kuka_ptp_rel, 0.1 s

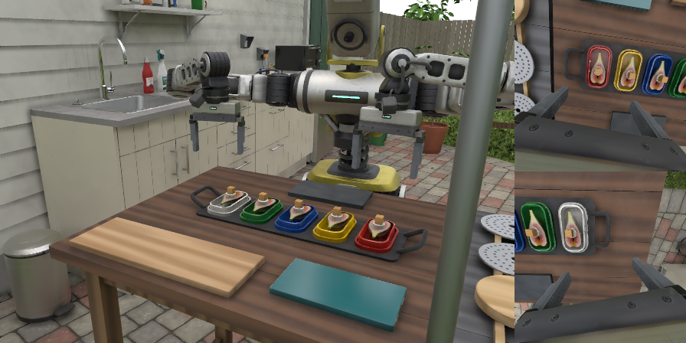R joints 99 68 -80 122 102 -103 46, 350 -270 132, 0 0 -100, 17 -98 0, 110. L joints 105 44 -87 114 101 -96 61, 396 150 147, 9 -1 -100, -17 -99 0, 110. Torso joints 354. Base. Camera 1248 250 407, -86 -39 -31, -41 91 0

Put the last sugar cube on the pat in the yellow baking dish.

END
